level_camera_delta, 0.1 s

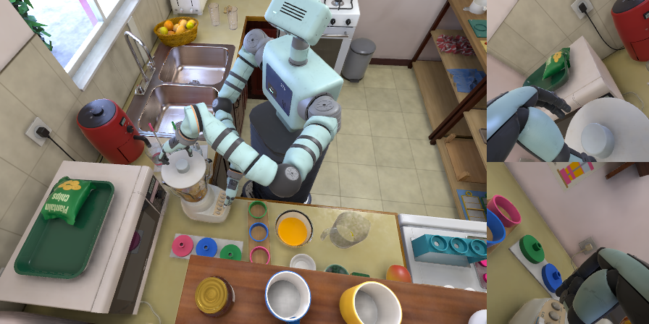R -106 1002 410, -27 92 -28, -20 -33 -92, 0, tips 17 37 68, 15 39 104, 6 36 63. L -246 705 453, 0 100 2, 96 0 26, 65, tips 12 0 104, 18 -77 105, 4 -78 105. Base. Camera 2026, -4 85 52, 100 5 0

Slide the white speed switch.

R494499491499503508501t500500500i500501500m500500500 L500500500500500500499t500501500i500500500m500500500 B500500500
